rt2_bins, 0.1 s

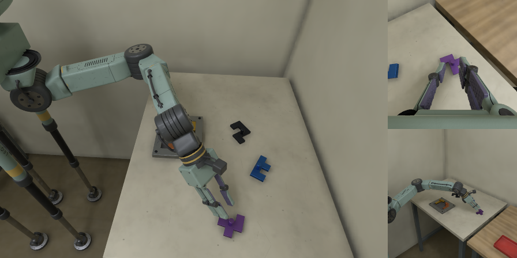R 805 -382 73, 48 -46 -75, -69 -72 0, 30. Camera 705 -646 643, 5 68 -73, 100 -5 2

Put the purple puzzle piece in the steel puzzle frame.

0 132 125 122 129 129 126 191
